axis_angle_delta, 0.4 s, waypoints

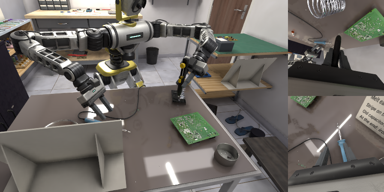R 370 -350 786, 53 30 -80, 48 -88 -1, 46. L 502 -38 882, 0 -74 -67, 100 0 0, 21. Base. Camera 869 -575 1242, -62 54 -57, 64 77 3

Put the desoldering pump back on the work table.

right position: 1.5 9.7 -1.6; rotation: -0.47 0.88 -0.10 21.3; gripper: 5.9
left position: 0.0 0.0 0.0; rotation: -0.73 0.65 -0.19 0.1; gripper: 0.0
base: 0.0 0.0 0.0
